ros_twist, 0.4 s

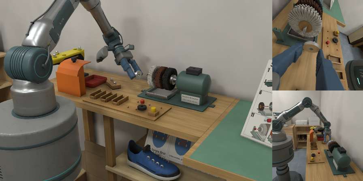R 576 -4 87, -15 -72 -67, -98 1 21, 45. Base. Camera -480 -954 569, 70 62 -37, 65 -76 -3

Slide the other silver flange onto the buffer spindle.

twist: {linear: {x: 0.069, y: -0.009, z: -0.003}, angular: {x: -0.18, y: 0.06, z: 0.09}}
gripper: {position: 0.035}
cmd_vel: {linear: {x: 0.000, y: 0.000}, angular: {z: 0.000}}
